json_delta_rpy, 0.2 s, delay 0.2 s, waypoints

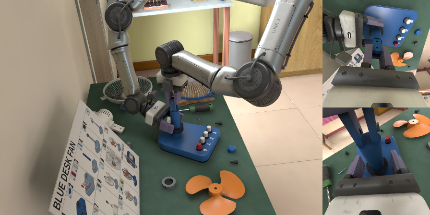R 323 -29 85, -40 88 -26, 91 41 0, 67. L 322 -27 192, -1 -1 -100, -46 89 0, 21. Base. Camera 898 770 812, -45 -70 -55, -80 59 -9

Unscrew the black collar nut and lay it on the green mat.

{"right": {"position": {"x": -1.0, "y": 3.3, "z": 0.2}, "rotation": {"roll": 0.4, "pitch": 0.1, "yaw": -36.1}}, "left": {"position": {"x": 1.2, "y": 1.4, "z": -3.2}, "rotation": {"roll": 0.2, "pitch": -0.6, "yaw": 0.4}, "grip": 0.00}, "base": {"forward": -0.3, "left": -0.5, "turn_left": 0.0}}
